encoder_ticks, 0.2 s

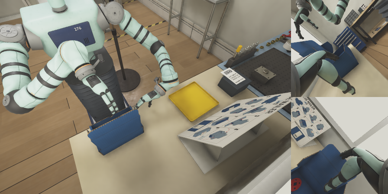R joints 78 25 -42 108 68 -124 102, 547 16 1046, 29 4 -96, 94 15 29, 81, tips 12 -11 103, 18 89 104, 3 89 105. L joints 37 44 -22 87 129 -78 -47, 509 161 838, 6 -44 -89, -11 89 -45, 81, tips 13 11 103, 18 -91 104, 4 -97 103. Torso joints 208. Base. Camera 859 9 1463, -52 26 -81, 49 87 -4
2931,2333,1568,3277,2817,639,3211,81,12,-11,103,18,89,104,3,89,105,2467,2552,1799,3034,3518,1161,1516,81,13,11,103,18,-91,104,4,-97,103,208,0,0,2048

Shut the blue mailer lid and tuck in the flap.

2959,2330,1567,3179,2731,767,3110,81,12,-10,104,19,90,104,3,89,106,2475,2553,1785,3034,3499,1161,1529,77,13,10,103,18,-87,105,3,-84,106,208,0,0,2048
